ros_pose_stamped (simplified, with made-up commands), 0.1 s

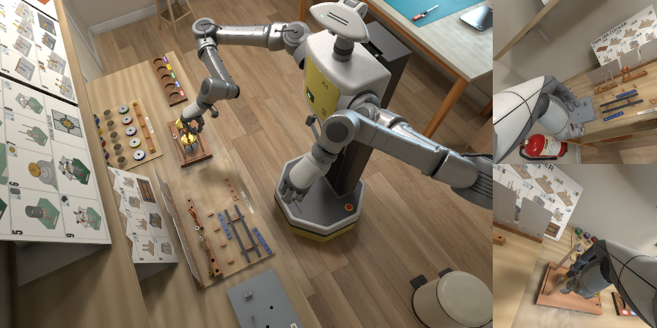R 598 -156 1034, 0 0 -100, 95 -32 0, 4, tips 17 39 134, 26 59 136, 7 59 136, -11 46 60. L 426 362 1255, 0 0 -100, -96 -27 0, 35, tips 14 -25 134, 26 -77 136, 7 -77 135, -11 -43 71. Base. Camera 657 691 2061, -15 -50 -85, -91 41 -8
right_pose: {position: {x: 0.5977, y: -0.1559, z: 1.0338}, orientation: {x: -0.811, y: -0.585, z: 0.000, w: 0.000}}
right_gripper: {position: 0.0036}
right_thumb: {thumb_x: 0.0167, thumb_y: 0.0393, thumb_z: 0.1344}
right_index: {index_x: 0.0262, index_y: 0.0590, index_z: 0.1355}
right_middle: {middle_x: 0.0070, middle_y: 0.0591, middle_z: 0.1356}
right_ring: {ring_x: -0.0108, ring_y: 0.0462, ring_z: 0.0602}
left_pose: {position: {x: 0.4258, y: 0.3622, z: 1.2545}, orientation: {x: 0.795, y: -0.606, z: 0.002, w: 0.001}}
left_gripper: {position: 0.0354}
left_thumb: {thumb_x: 0.0144, thumb_y: -0.0251, thumb_z: 0.1343}
left_index: {index_x: 0.0258, index_y: -0.0768, index_z: 0.1357}
left_middle: {middle_x: 0.0073, middle_y: -0.0767, middle_z: 0.1352}
left_ring: {ring_x: -0.0107, ring_y: -0.0434, ring_z: 0.0712}
base: {forward: 0.0000, left: 0.0000, turn_left: 0.000}

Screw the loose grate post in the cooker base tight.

right_pose: {position: {x: 0.5992, y: -0.1570, z: 1.0341}, orientation: {x: -0.738, y: -0.675, z: 0.001, w: 0.000}}
right_gripper: {position: 0.0043}
right_thumb: {thumb_x: 0.0169, thumb_y: 0.0392, thumb_z: 0.1341}
right_index: {index_x: 0.0265, index_y: 0.0594, index_z: 0.1351}
right_middle: {middle_x: 0.0074, middle_y: 0.0600, middle_z: 0.1354}
right_ring: {ring_x: -0.0107, ring_y: 0.0460, ring_z: 0.0604}
left_pose: {position: {x: 0.4263, y: 0.3624, z: 1.2542}, orientation: {x: 0.795, y: -0.606, z: 0.003, w: 0.001}}
left_gripper: {position: 0.0351}
left_thumb: {thumb_x: 0.0138, thumb_y: -0.0251, thumb_z: 0.1343}
left_index: {index_x: 0.0258, index_y: -0.0759, index_z: 0.1356}
left_ring: {ring_x: -0.0106, ring_y: -0.0434, ring_z: 0.0713}
